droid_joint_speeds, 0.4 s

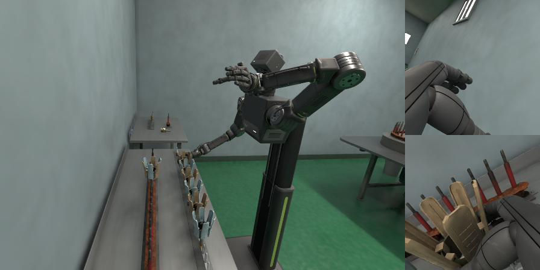R joints -18 41 -12 89 -15 15 125, 440 -286 120, 45 81 -36, 87 -49 0, 74, tips 12 -5 104, 18 82 106, 3 82 106, -11 82 102, -22 76 91. L joints 20 138 -6 136 -148 74 -4, 448 420 731, 98 16 -15, 9 -91 -40, 81, tips 13 10 103, 18 -89 104, 3 -90 105, -11 -90 102, -24 -88 86. Torso joints 858. Base. Camera 643 1047 757, -22 -93 -31, -98 21 7

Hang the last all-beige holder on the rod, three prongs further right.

[-0.56, 0.28, 0.47, 0.31, 0.19, 0.13, 0.05, 0.00, 0.000, -0.022, -0.011, 0.000, 0.028, -0.012, 0.000, 0.022, -0.010, 0.002, 0.023, -0.007, -0.004, 0.029, -0.018, 0.00, 0.00, 0.00, 0.00, 0.00, 0.00, 0.00, 0.00, 0.000, 0.000, 0.000, 0.000, 0.000, 0.000, 0.000, 0.000, 0.000, 0.000, 0.000, 0.000, 0.000, 0.000, 0.000, 0.000, 0.000, 0.000, 0.000]
